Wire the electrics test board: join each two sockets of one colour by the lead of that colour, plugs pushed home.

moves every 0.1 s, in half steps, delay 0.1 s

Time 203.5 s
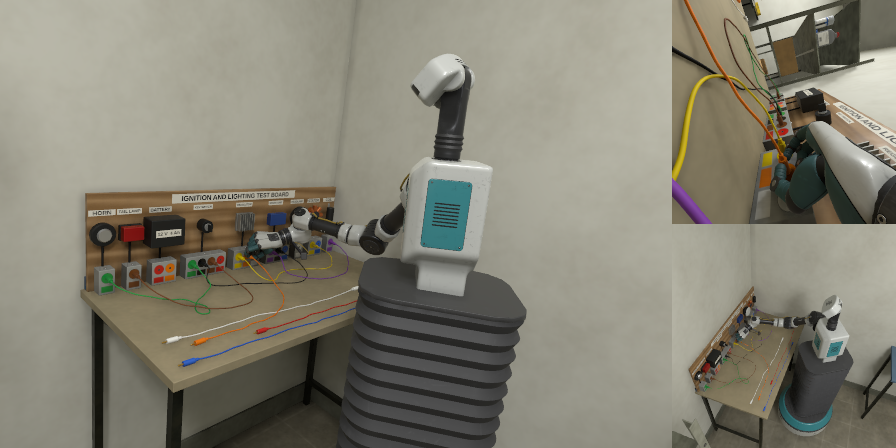C513 R434626627430571511446458427000t522536606i518558608m507545563r490543556l478542551e548588603

R509492492t501497500i500502500
R520484486501500502500t501496501i499504500
R532476476503494503500t499495500i498506499m500499504r500498502l500499501
R540470455504486499500t497496500m500498507r500499504l501498505
R542468438505476496500i500503500m500498507l500499503
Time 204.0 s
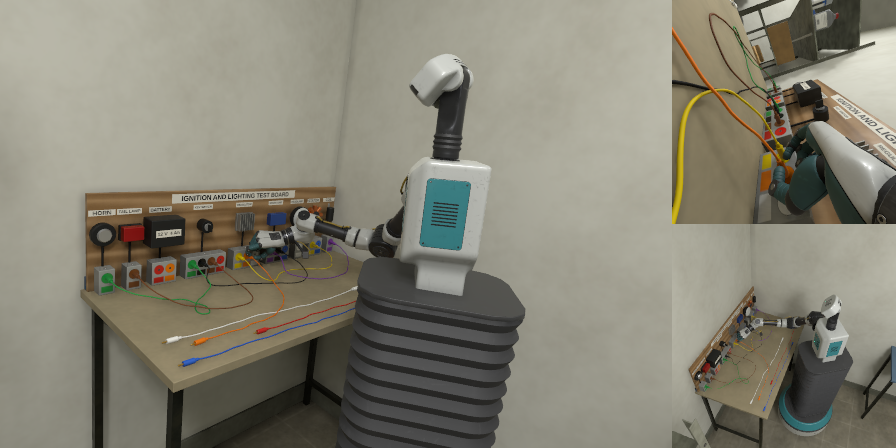C513 R438623624432572513443458429008t521530607i518563608m507544565r490542557l478541552e558589606

R541470425507470496500t497500500m500500506r500499506l500499502
R543474421509470498500m500501504l501498503
R543480421509470498500m500501503r500499505
R542482422509468498500i500499500r500500502
R535484430507472499500r500500502l500500502
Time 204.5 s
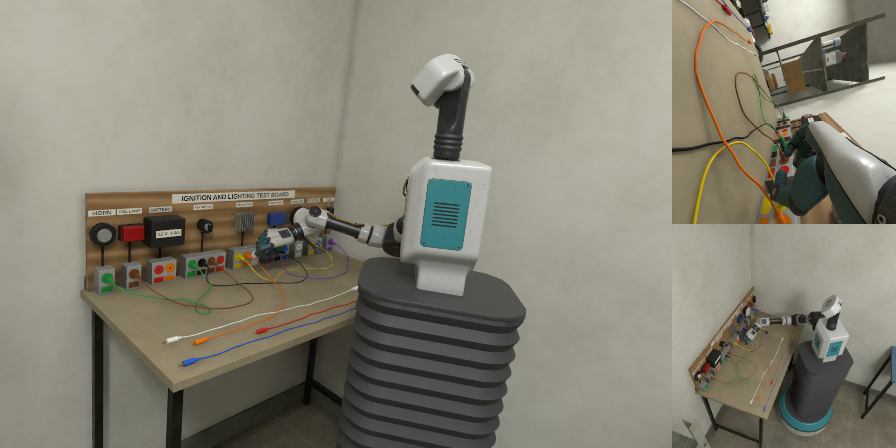C513 R448618607432573503459465416010t518529607i518565608m507544573r490540564l479538557e566587608

R527486443506476500500
R517492464503486500500
Rm500500501l500501501
hold
hold
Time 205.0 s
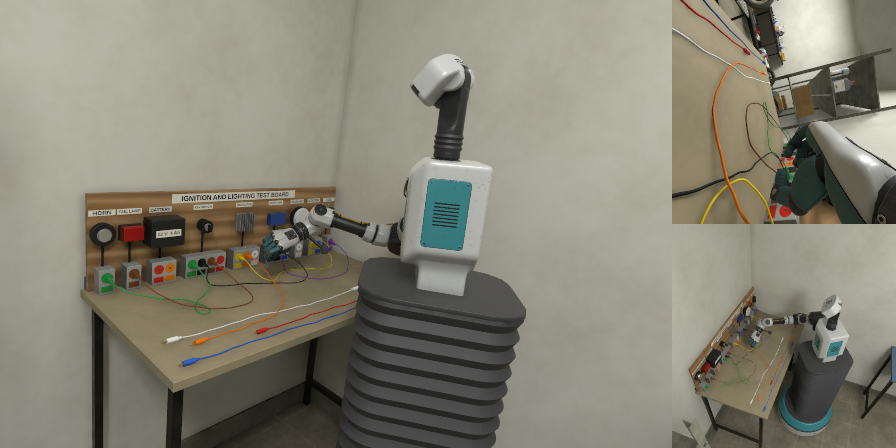C513 R454616595432573495473469409009t518530607i518564608m507544574r490540566l479538559e569586609

hold
hold
R499496498
hold
hold
hold
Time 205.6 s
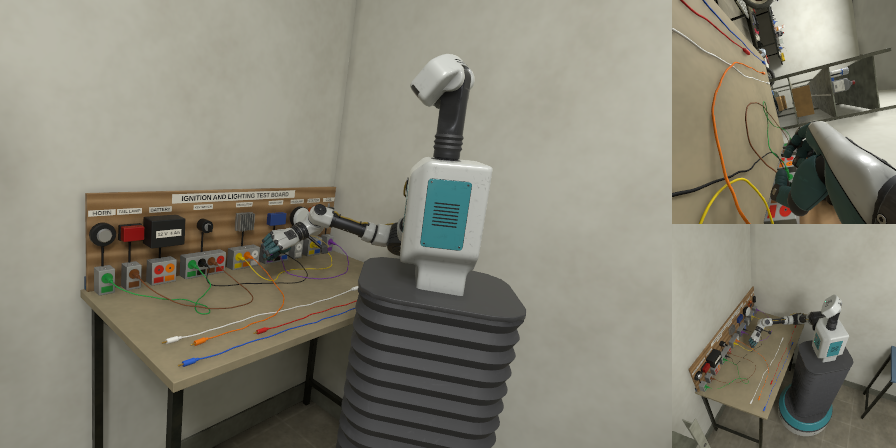C513 R453616595432574494473469409009t518530607i518564608m507544574r490540566l478539560e569586609

B502502504
B507507515
B514515532
B520524547
B525530559
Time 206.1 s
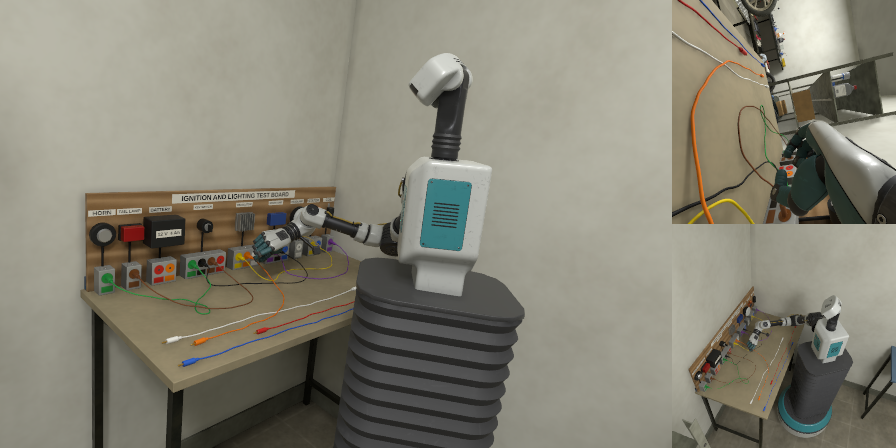C513 R441616581433573489481468407009t518530607i518564608m507544574r490540566l478539560e554587603

B528534567
B529536570
B528535569
B526531563
B522526552
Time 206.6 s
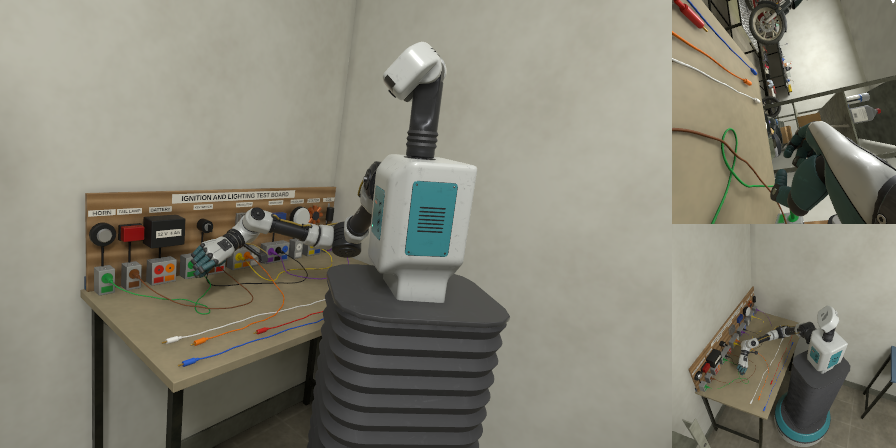C513 R408616530438574473504469405009t518530607i518564608m507544574r490540566l478539560e513586581

B516519538
B509511522
hold
hold
hold
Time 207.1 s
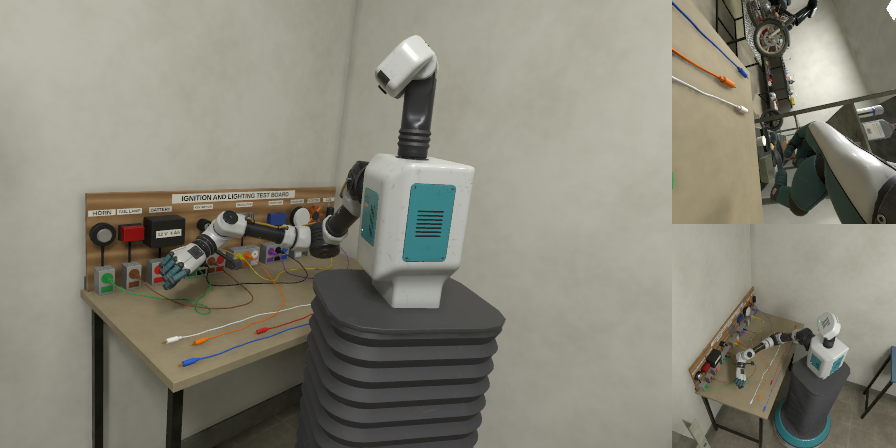C513 R402616514440574468511469406009t518530607i518564608m507544574r490540566l478539560e502586573

hold
hold
hold
hold
hold
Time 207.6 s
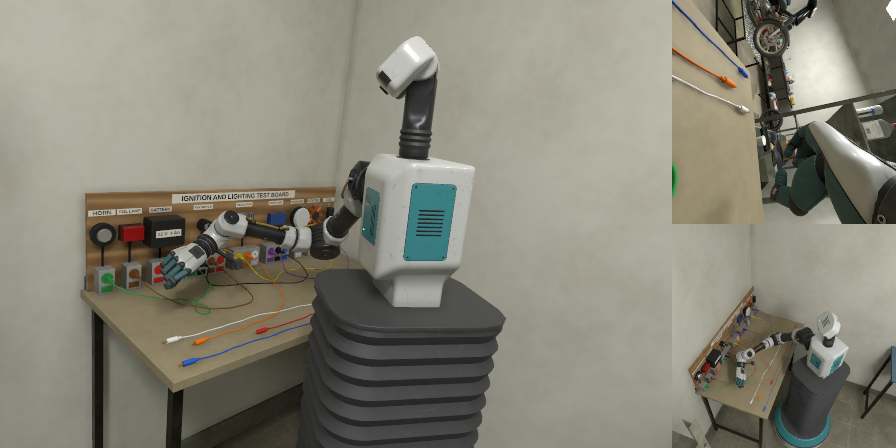C513 R402616514440574468511469406009t518530607i518564608m507544574r490540566l478539560e502587572

hold
R513498490504492501500
R524502478506482500500
R534504468511474501500
R541506464513470500500
